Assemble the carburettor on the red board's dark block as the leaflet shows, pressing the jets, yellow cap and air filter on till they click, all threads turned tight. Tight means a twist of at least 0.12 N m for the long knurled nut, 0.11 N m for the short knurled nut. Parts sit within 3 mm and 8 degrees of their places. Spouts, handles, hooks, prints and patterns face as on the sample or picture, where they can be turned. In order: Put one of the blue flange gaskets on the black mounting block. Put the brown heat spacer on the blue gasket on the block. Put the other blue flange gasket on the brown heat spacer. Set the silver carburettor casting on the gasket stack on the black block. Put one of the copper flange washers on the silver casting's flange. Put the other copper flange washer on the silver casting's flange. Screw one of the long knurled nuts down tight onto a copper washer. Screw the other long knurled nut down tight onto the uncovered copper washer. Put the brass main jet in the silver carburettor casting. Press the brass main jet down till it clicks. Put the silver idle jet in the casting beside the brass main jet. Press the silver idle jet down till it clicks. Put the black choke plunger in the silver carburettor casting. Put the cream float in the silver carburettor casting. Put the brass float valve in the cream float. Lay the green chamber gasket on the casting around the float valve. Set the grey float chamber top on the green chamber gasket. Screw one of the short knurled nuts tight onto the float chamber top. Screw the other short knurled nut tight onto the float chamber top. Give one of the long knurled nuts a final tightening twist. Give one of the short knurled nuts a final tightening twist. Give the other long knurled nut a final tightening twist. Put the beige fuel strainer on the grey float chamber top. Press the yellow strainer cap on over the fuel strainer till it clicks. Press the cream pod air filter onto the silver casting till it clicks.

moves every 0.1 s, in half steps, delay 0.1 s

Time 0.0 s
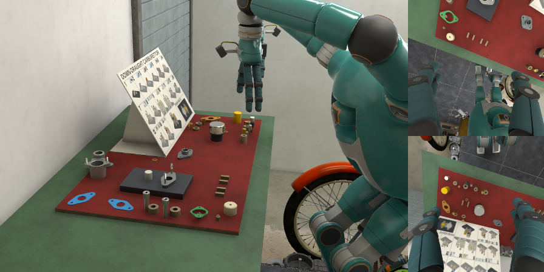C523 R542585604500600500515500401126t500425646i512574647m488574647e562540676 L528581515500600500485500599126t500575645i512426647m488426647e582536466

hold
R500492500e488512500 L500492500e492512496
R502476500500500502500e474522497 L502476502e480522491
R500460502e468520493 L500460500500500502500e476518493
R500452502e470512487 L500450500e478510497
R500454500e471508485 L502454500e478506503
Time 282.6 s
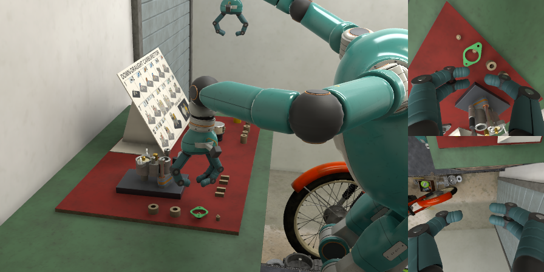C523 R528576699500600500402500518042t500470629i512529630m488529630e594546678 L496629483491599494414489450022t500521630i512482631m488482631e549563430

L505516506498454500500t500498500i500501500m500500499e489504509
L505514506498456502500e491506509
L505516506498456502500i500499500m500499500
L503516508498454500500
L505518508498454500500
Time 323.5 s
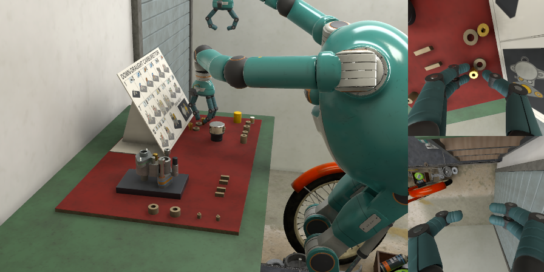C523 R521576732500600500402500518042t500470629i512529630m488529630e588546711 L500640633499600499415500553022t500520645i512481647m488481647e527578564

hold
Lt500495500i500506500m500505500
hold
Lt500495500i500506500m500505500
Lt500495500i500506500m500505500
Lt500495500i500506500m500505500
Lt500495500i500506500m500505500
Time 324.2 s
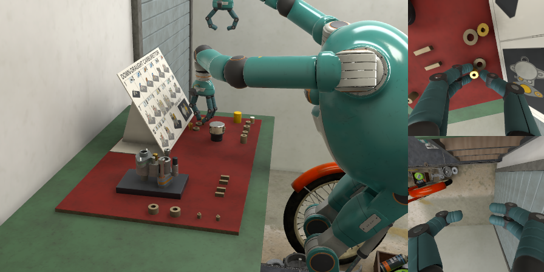C523 R521576732500600500402500518042t500470629i512529630m488529630e588546711 L500640633499600499415499553011t500515645i512487647m488486647e527578564

Lt500501500i500502499m500502500
L500500500t500497498i500503498m500503498
Lt500494497i500505497m500504498
Li500504498
hold
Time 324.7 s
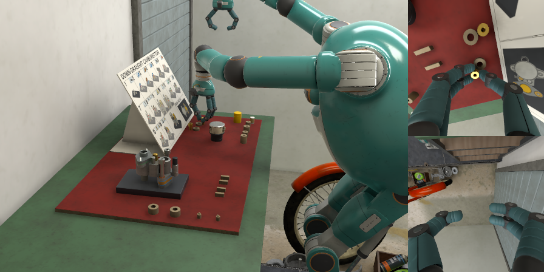C523 R521576732500600500402500518042t500470629i512529630m488529630e588546711 L500640633499600499415500553006t500513645i512490646m488489646e527578564

hold
L500478498
L497458492500496500500
L489450469500480500500
L482456442500464500500
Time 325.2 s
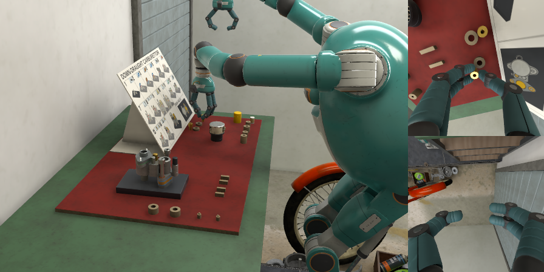C523 R521576732500600500402500518042t500470629i512529630m488529630e588546711 L500635633499600500415499552005t500512645i512490646m488489646e527576563

L473468418500450500500
L468478405500442498500
L466482401500440498500
L468482401500440498500
L468482401500438498500
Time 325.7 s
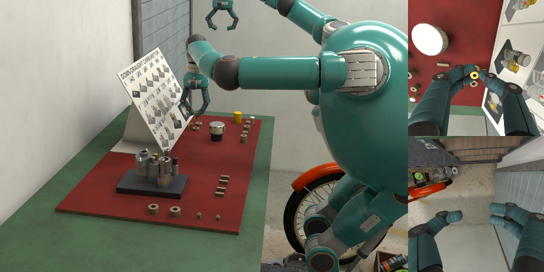C523 R521576732500600500402500518042t500470629i512529630m488529630e588546711 L493627611499600499400499509005t500512645i512490646m488489646e518574541

L467482399500438500500
L468482401500440500500
L468482401500438498500
L468482401500438498500
L468482401500440500500
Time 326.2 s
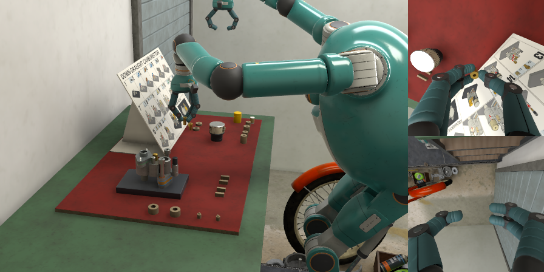C523 R521576732500600500402500518042t500470629i512529630m488529630e588546711 L485622583500600500412500452005t500512645i512490646m488489646e517573517

L466482401500440500500
L468482403500440498500
L468482401498438498500
L468482401498440500500
L468482401500440500500
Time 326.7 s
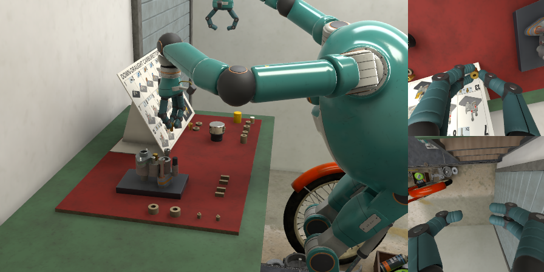C523 R521576732500600500402500518042t500470629i512529630m488529630e588546711 L476617556500600500452500412005t500512645i512490646m488489646e521570498

L468482401500440500500
L468484401498438500500
L466484401498440500500
L466482403500440500500
L468482403500440502500
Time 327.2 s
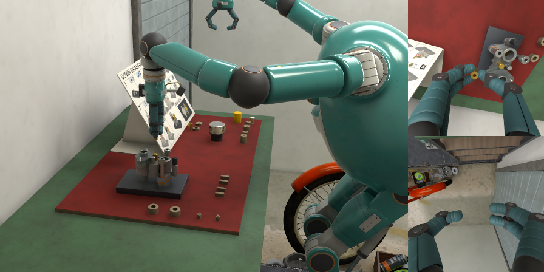C523 R521576732500600500402500518042t500470629i512529630m488529630e588546711 L467612529500600499508499400005t500512645i512490646m488489646e526566486

L473486412498446502500
L477492428498456500500
L486510457500474500500
L494524483500490500500
L498520496
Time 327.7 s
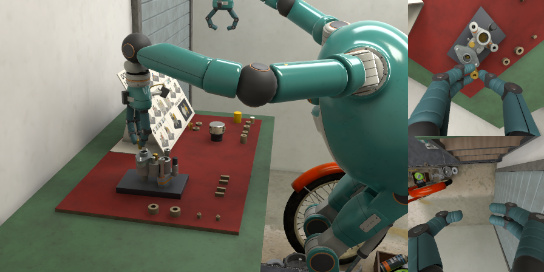C523 R521576732500600500402500518042t500470629i512529630m488529630e588546711 L461610508500600500550500414005t500512645i512490646m488489646e529564481

hold
hold
hold
hold
L502502500
L502506502
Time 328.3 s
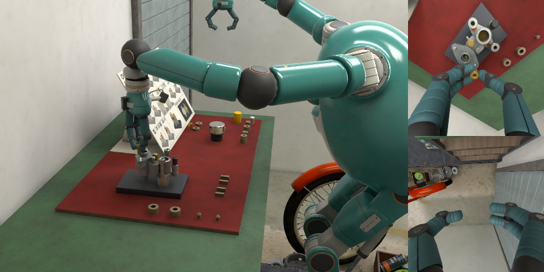C523 R521576732500600500402500518042t500470629i512529630m488529630e588546711 L460613508500600499551500414005t500512645i512490646m488489646e529566481

L502508502
L502508502
L502510502
L500510502
L500512500i500503499m500505498
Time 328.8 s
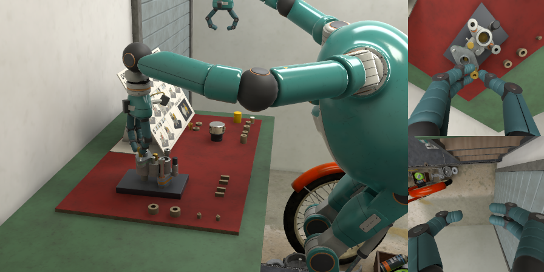C523 R521576732500600500402500518042t500470629i512529630m488529630e588546711 L461615508500600499551500414005t500512645i512490646m488489646e529566480

L500512500
L500508500i500503499m500502499
L500498500t500497499i500502500
hold
L500500502
hold
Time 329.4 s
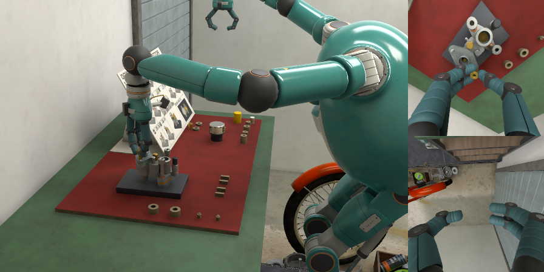C523 R521576732500600500402500518042t500470629i512529630m488529630e588546711 L461616508500600499551500414003t500511645i512492646m488489646e529567480

hold
hold
L500500502500528502500
L500500500500554502500
L498500500500562500500
L498500500498562500500
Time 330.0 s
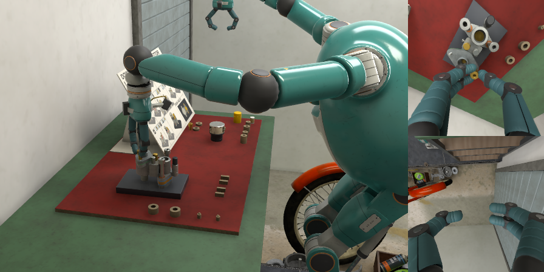C523 R521576732500600500402500518042t500470629i512529630m488529630e588546711 L461616508499600500534500406003t500512645i512493646m488489646e530567480

L498500502498562500500
L498502502500556500500
L498502502500536500500
L500500502500514500500
hold
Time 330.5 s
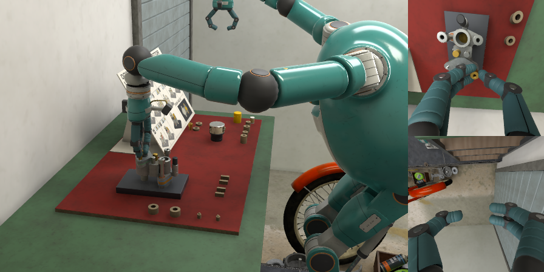C523 R521576732500600500402500518042t500470629i512529630m488529630e588546711 L461616507499600499485499401003t500512645i512493646m488489646e529567480

hold
L500500502500528500500
L498500502500558500500
L498502502500584500500
L498500502500600500500
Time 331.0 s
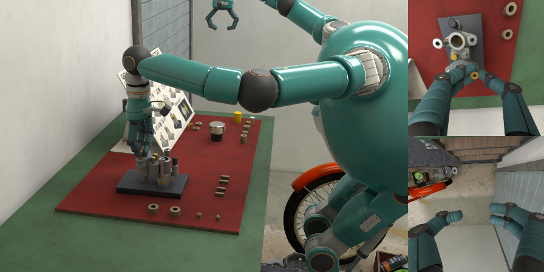C523 R521576732500600500402500518042t500470629i512529630m488529630e588546711 L460616507499600499464499407003t500512645i512493646m488489646e529567480

L498500502500608500500
L500500502500610500500
L500500502500610502500
L500500502500610500500
L500500502500612500500
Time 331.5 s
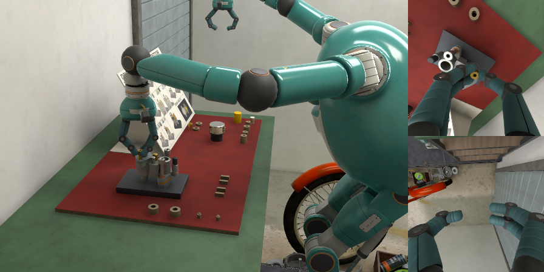C523 R521576732500600500402500518042t500470629i512529630m488529630e588546711 L460616508499600500403499478003t500512645i512493646m488489646e529567480

L500502504500612500500
L502500502498610500500t500494497i500501499m500502500
L502500502498610500500
L502500502500610500500
L502500502500610500500
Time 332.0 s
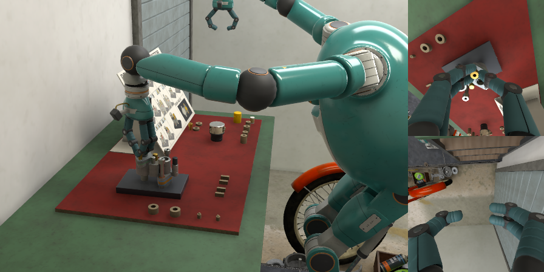C523 R521576732500600500402500518042t500470629i512529630m488529630e588546711 L460616508500600500431500572003t500512645i512492646m488489646e529567481

L502500500500610500500
L504500500498610500500
L502500500498610502500
L502500498500610502500
L502500498500610500500
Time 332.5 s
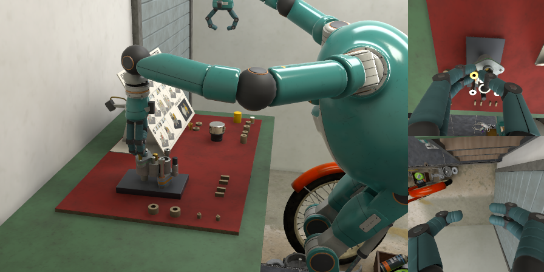C523 R521576732500600500402500518042t500470629i512529630m488529630e588546711 L460616509500600500526500597003t500511644i512492646m488489647e529566481

L502500498500608500500
L500500498500608500500
L500500498498608500500
L500500498498610500500
L500500498500602500500
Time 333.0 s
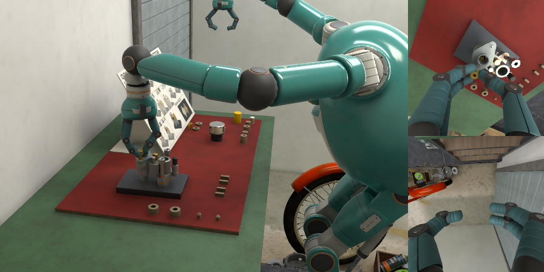C523 R521576732500600500402500518042t500470629i512529630m488529630e588546711 L461617509500600499596500528003t500511645i512492646m488489647e529566481

L500500500500564500500
L498500500
L498500500500504500500
Lt500495499i500501500
Lt500495498m500503499
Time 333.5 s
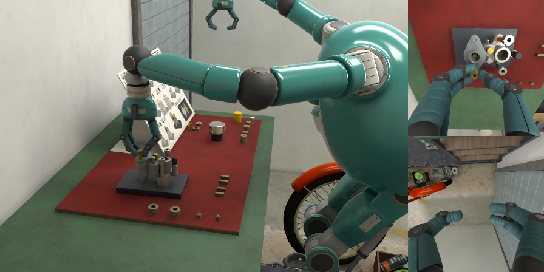C523 R521576732500600500402500518042t500470629i512529630m488529630e588546711 L461617508500600499598500479003t500511645i512492646m488489647e529566480

Lt500496499m500502499
L498500500500498500500t500498499m500501500
L498500500500492500500t500501500i500499500m500499500
L498500502500480500500t500502500i500497500m500497500
L498500502502464500500t500503500i500496500m500496500
L498500502502432502500t500504499i500494500m500495500
